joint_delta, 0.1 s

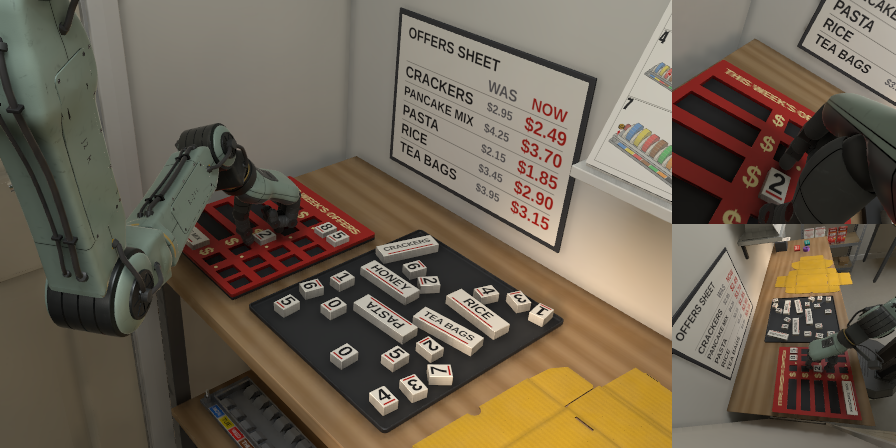R joints -57 3 95 -20 -64 46, 410 422 38, -1 15 -99, 96 28 3, 27, tips 19 23 148, 19 87 151, 8 53 86, -13 49 76. Torso joints 788. Camera 100 -685 775, 32 78 -53, 93 -36 2

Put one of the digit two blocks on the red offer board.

R506499522507485481495t500504500i501494499m500500503r500500503
